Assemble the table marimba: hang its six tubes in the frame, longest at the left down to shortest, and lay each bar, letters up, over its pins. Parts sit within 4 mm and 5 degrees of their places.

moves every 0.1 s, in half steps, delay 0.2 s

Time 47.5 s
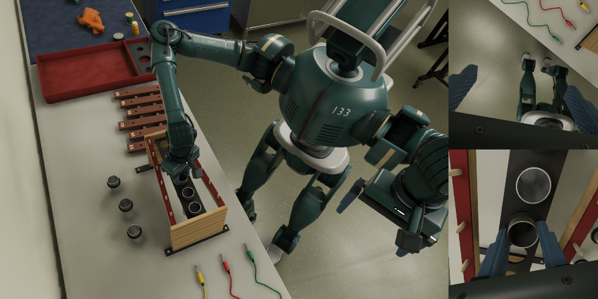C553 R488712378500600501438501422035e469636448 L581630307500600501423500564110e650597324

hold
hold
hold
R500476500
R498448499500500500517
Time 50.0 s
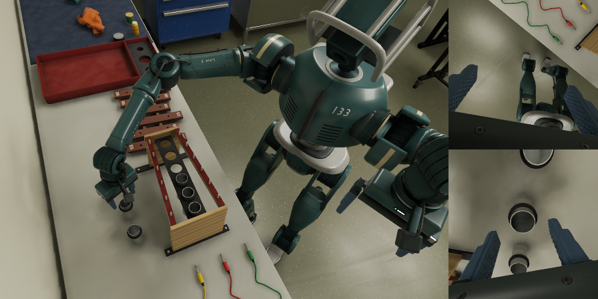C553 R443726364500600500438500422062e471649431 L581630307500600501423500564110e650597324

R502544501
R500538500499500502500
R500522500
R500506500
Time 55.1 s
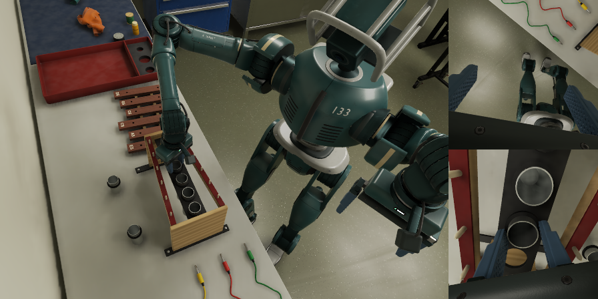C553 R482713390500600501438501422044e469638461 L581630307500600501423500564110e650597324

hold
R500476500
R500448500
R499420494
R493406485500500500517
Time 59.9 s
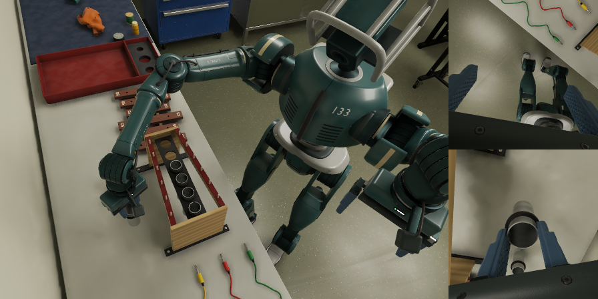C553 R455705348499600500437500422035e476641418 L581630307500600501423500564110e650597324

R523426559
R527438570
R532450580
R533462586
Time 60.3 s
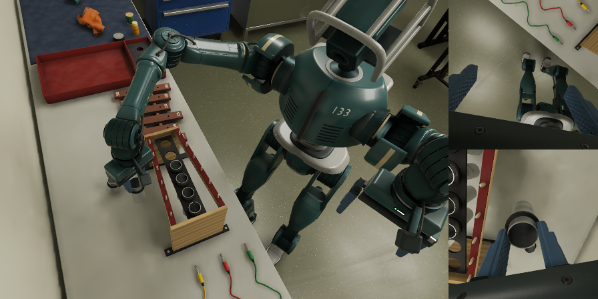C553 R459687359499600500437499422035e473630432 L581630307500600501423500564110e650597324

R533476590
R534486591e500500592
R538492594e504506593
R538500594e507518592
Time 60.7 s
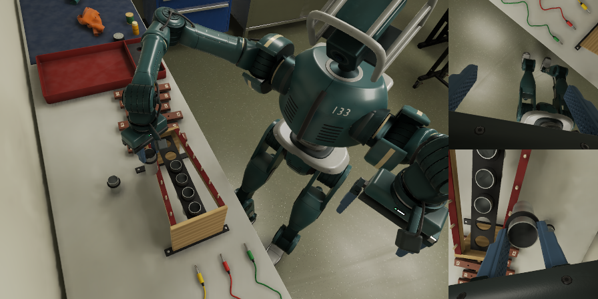C553 R467680378499600500437499422035e471627452 L581630307500600501423500564110e650597324

R532518588e508532583
R528534575e511536573
R517540546501498498500e507530546
R508538517e502516518
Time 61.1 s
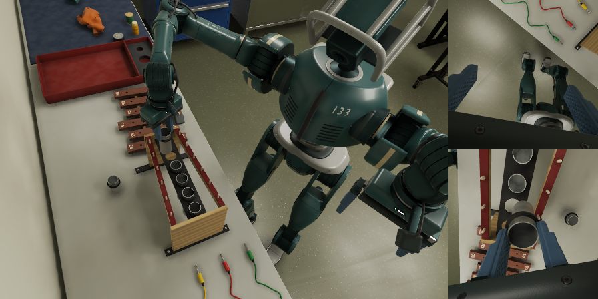C553 R474681398500600500437499422035e473631472 L581630307500600501423500564110e650597324

R502524504
R500508500
hold
hold
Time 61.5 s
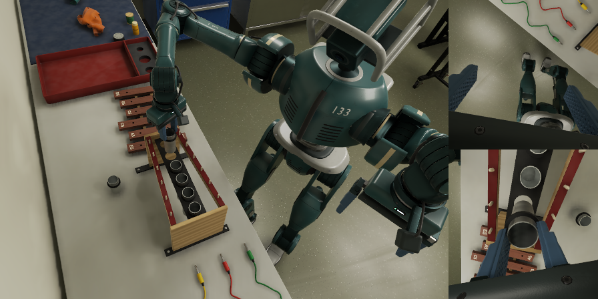C553 R476688402500600500438500422035e474635478 L581630307500600501423500564110e650597324

R500518500
R500536500
R500538500
R500532500
R500528500
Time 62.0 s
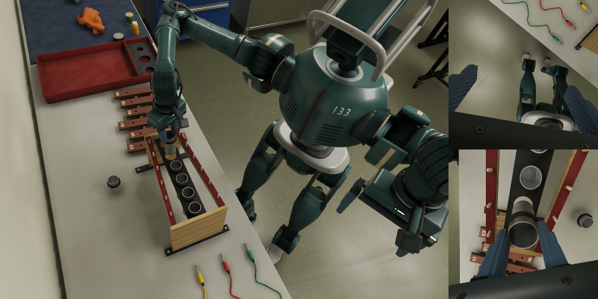C553 R476692402500600500438500422035e473636478 L581630307500600501423500564110e650597324

R500528500
R500540500
R500552500
R500556500
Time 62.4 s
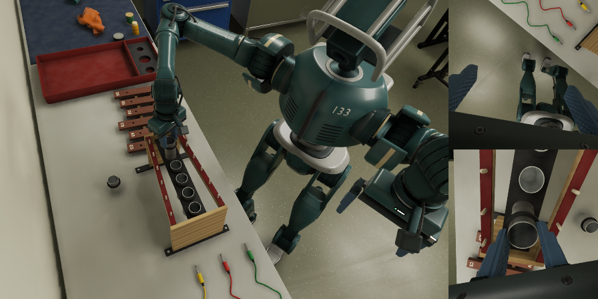C553 R476699402500600500438500422035e473638478 L581630307500600501423500564110e650597324

R500550500
R500536500
R500524500500500500510
R500512500
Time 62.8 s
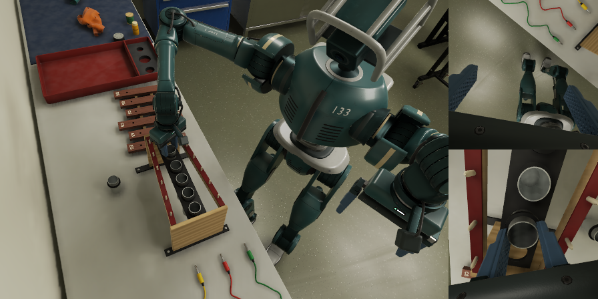C553 R476710402500600500438500422035e472641477 L581630307500600501423500564110e650597324

hold
hold
hold
hold
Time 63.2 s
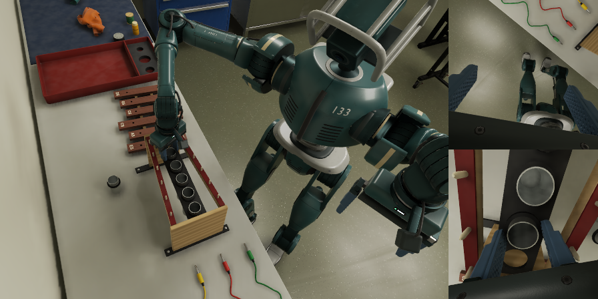C553 R476714402501600500438500422045e472642476 L581630307500600501423500564110e650597324

R500476500e503484499
R498448499e504480508
R497422498
R488412497500500500517
R459424489
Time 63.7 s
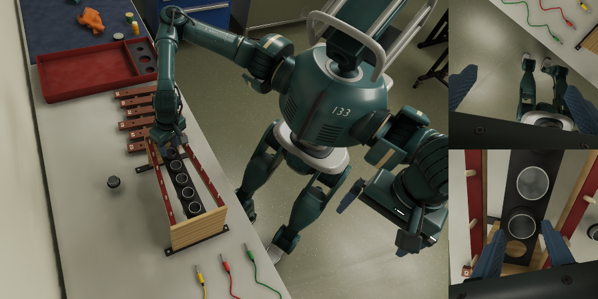C553 R476706402500600500438500422045e472640477 L581630307500600501423500564110e650597324

R433452481
R415492476
R408526475502502501500
R407542477e489500456
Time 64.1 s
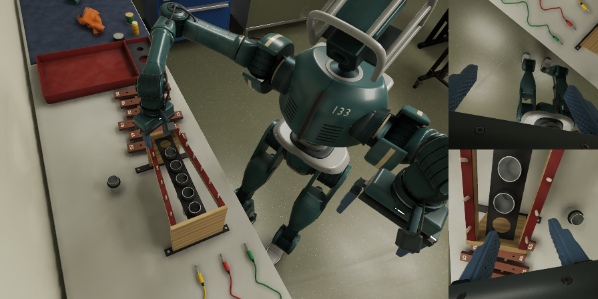C553 R465692399500600500438500422062e473636475 L581630307500600501423500564110e650597324

R407548477e490502452
R411556478
R415564478
R426574481
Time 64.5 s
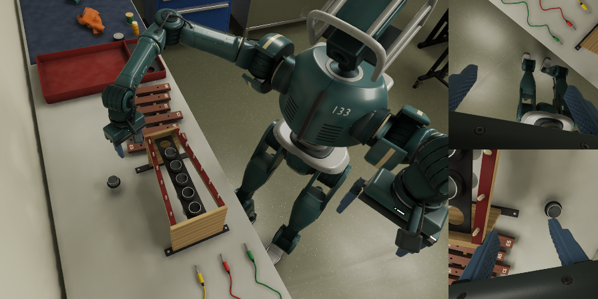C553 R445701394500600501437501422062e470636465 L581630307500600501423500564110e650597324

R435584485
R454592490
R470594494
R485578497
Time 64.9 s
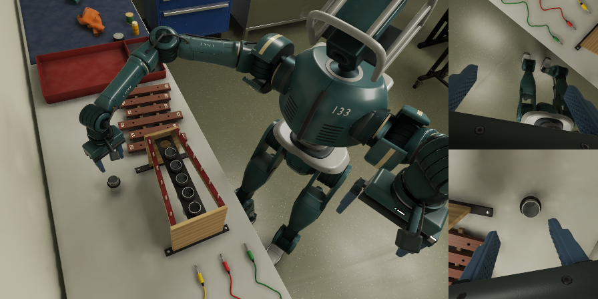C553 R429718389500600501437501422062e468643453 L581630307500600501423500564110e650597324

R494556498
R500528500
R500508500
hold
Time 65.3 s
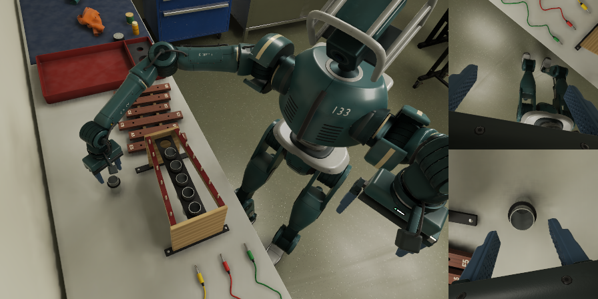C553 R426732389500600501437500422062e468651446 L581630307500600501423500564110e650597324

R500502500
hold
hold
R502520501
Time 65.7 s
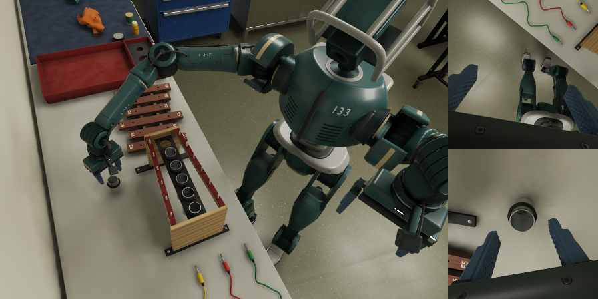C553 R426733389500600500437500422062e468652446 L581630307500600501423500564110e650597324

R503540502500500500488
R502546501
R500540500
R500522500
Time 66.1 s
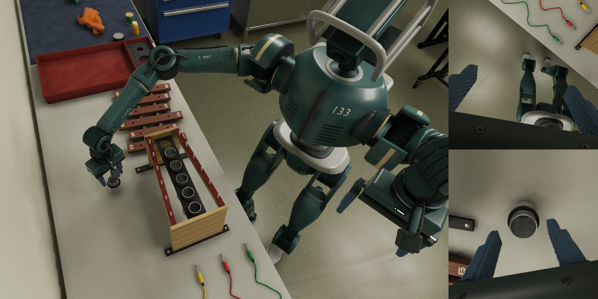C553 R427739389500600500437500422054e468654445 L581630307500600501423500564110e650597324

R500506500
hold
R500500500500500500476
hold
hold
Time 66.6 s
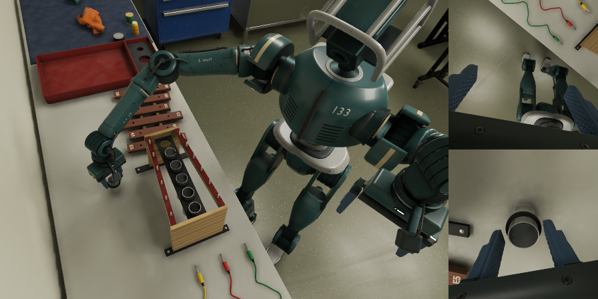C553 R427743389500600500437500422050e469657444 L581630307500600501423500564110e650597324

hold
hold
hold
hold
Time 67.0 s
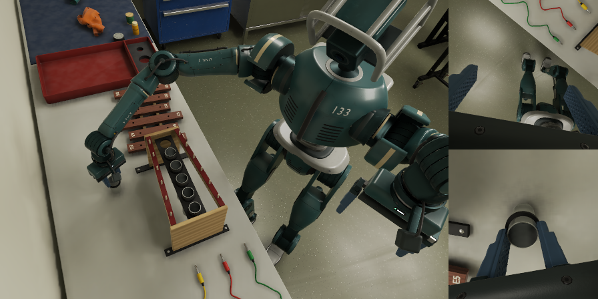C553 R427743389500600500437500422035e469657444 L581630307500600501423500564110e650597324

hold
R500480500
R500456500e498468513
R502430501
R505412503
R510402507
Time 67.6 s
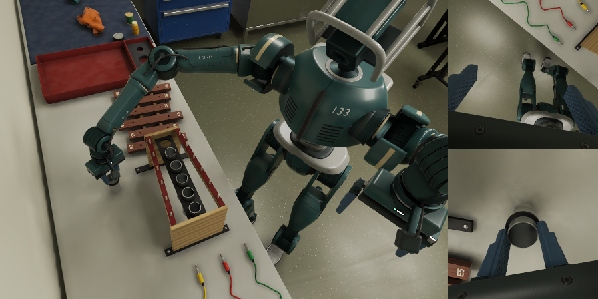C553 R427736389499600500437500422035e468653445 L581630307500600501423500564110e650597324

R515404510
R521406512
R527408514499500497500
R537412520
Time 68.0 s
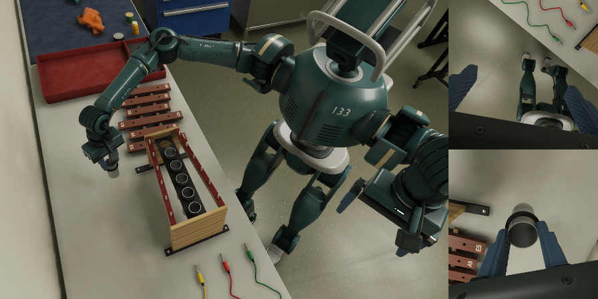C553 R429715391499600500437500422035e468644452 L581630307500600501423500564110e650597324

R545418526e509468547
R555428533e511476554
R564436537e514486561
R573446543e516494562
